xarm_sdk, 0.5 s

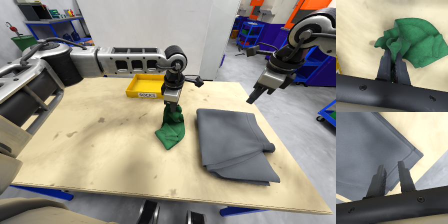R 496 -217 181, 18 2 -98, 85 -50 15, 23. L 472 63 100, 9 0 -100, -99 6 -9, 7. Base. Head 11 45. Camera 120 16 428, 70 14 -70, 20 -98 0
right.set_servo_cartesian([496.3, -217.2, 181.3, 171.6, -6.0, 60.5])
right.set_gripper_position(177)
left.set_servo_cartesian([471.7, 63.3, 100.2, -174.8, 0.1, -93.4])
left.set_gripper_position(52)
base.move(0.0, 0.0, 0.0)
head.move(11.5, 44.7)

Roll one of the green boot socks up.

right.set_servo_cartesian([496.3, -217.3, 181.2, 171.6, -6.0, 60.5])
left.set_servo_cartesian([441.9, 63.8, 105.3, -172.2, 0.3, -99.2])
left.set_gripper_position(55)
